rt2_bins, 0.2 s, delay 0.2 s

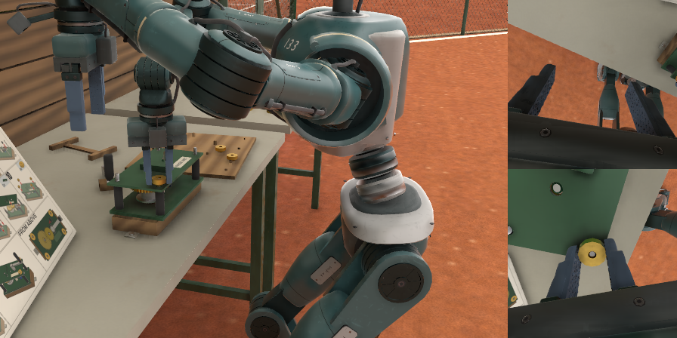R 374 66 118, 0 -1 -100, -97 -25 0, 28. L 416 322 317, 0 0 -100, 0 -100 0, 80. Base. Camera 120 1163 559, 6 -93 -35, -100 -7 2

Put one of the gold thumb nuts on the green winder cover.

0 128 128 128 128 128 128 167 128 128 128 128 128 128 70 128 128 128
